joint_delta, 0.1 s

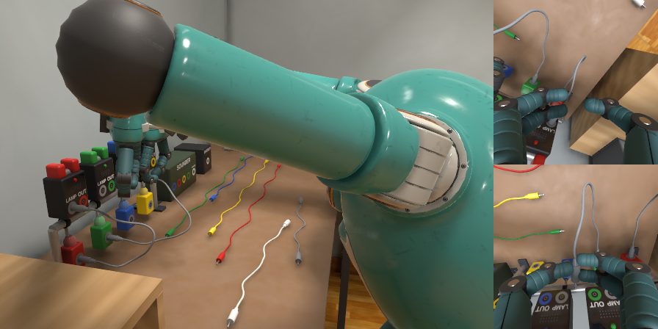R joints 125 36 -70 85 91 -97 -10, 536 25 153, 12 0 -99, 6 100 0, 3, tips 0 -11 129, 12 9 130, -12 10 131. L joints 136 72 -86 109 105 -89 4, 505 169 183, 12 4 -99, -47 88 -2, 19, tips 0 19 129, 12 -17 131, -12 -17 130. Torso joints 343. Base. Camera 147 709 414, 25 -92 -29, -97 -26 0

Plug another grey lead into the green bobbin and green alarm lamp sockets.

R519425499398494500425497t500515490i500489493m500486492 L525574492568516478580501t500500500i500500500m500500500 B500500500
